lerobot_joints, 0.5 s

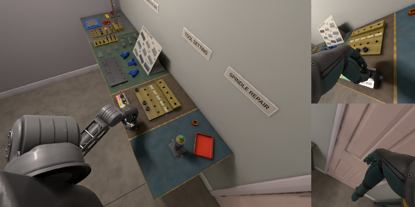R joints -1 70 49 135 85 -107 31, 344 -400 484, 0 0 -100, 100 0 0, 96, tips 15 -12 123, 21 106 124, 4 106 125, -13 107 122. L joints -43 -3 33 136 12 -61 13, 246 457 67, 0 0 -100, -80 -59 0, 19, tips 15 -29 124, 24 -63 125, 6 -63 125, -10 -40 63. Torso joints 688. Base. Head 63 56. Camera 192 63 781, 25 50 -83, 89 -45 0
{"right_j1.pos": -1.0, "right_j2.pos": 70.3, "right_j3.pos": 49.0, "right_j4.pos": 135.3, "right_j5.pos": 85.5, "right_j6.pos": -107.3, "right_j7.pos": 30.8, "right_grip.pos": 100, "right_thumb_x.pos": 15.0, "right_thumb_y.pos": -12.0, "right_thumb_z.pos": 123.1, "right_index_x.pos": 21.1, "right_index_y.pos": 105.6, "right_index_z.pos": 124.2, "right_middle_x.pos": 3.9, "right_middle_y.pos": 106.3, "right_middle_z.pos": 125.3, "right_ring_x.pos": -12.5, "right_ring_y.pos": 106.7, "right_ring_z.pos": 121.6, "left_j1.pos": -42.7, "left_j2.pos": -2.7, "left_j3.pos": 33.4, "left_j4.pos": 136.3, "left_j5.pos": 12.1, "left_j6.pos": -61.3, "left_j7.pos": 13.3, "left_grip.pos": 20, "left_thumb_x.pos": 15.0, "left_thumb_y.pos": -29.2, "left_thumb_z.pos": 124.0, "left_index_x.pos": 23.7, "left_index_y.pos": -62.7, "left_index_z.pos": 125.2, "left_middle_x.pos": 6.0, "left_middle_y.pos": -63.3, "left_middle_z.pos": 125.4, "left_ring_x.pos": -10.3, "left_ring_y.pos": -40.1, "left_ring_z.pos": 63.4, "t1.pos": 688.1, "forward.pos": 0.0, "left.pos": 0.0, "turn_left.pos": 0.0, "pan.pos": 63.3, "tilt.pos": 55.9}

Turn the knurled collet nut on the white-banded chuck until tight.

{"right_j1.pos": -1.0, "right_j2.pos": 70.3, "right_j3.pos": 49.0, "right_j4.pos": 135.2, "right_j5.pos": 85.4, "right_j6.pos": -107.3, "right_j7.pos": 30.8, "right_grip.pos": 100, "right_thumb_x.pos": 14.9, "right_thumb_y.pos": -12.0, "right_thumb_z.pos": 123.1, "right_index_x.pos": 21.1, "right_index_y.pos": 105.6, "right_index_z.pos": 124.3, "right_middle_x.pos": 3.9, "right_middle_y.pos": 106.3, "right_middle_z.pos": 125.3, "right_ring_x.pos": -12.6, "right_ring_y.pos": 106.7, "right_ring_z.pos": 121.6, "left_j1.pos": -54.3, "left_j2.pos": 16.7, "left_j3.pos": 36.1, "left_j4.pos": 131.1, "left_j5.pos": 43.4, "left_j6.pos": -50.4, "left_j7.pos": -9.4, "left_grip.pos": 3, "left_thumb_x.pos": 17.8, "left_thumb_y.pos": -54.2, "left_thumb_z.pos": 115.0, "left_index_x.pos": 21.5, "left_index_y.pos": -50.7, "left_index_z.pos": 121.3, "left_middle_x.pos": 5.6, "left_middle_y.pos": -50.3, "left_middle_z.pos": 120.4, "left_ring_x.pos": -10.3, "left_ring_y.pos": -41.2, "left_ring_z.pos": 58.5, "t1.pos": 688.1, "forward.pos": 0.0, "left.pos": 0.0, "turn_left.pos": 0.0, "pan.pos": 63.2, "tilt.pos": 55.9}
